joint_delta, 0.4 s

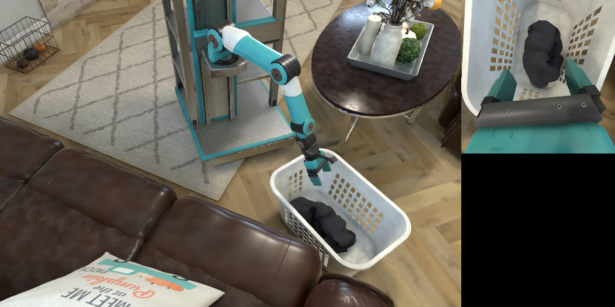R joints -24 82 77 -4 -14 166, 774 156 358, 49 28 -82, 60 -80 8, 89. Torso joints 376. Camera 1569 -498 1627, -63 19 -76, 32 95 -2

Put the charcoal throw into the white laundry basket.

R498400612504503501503
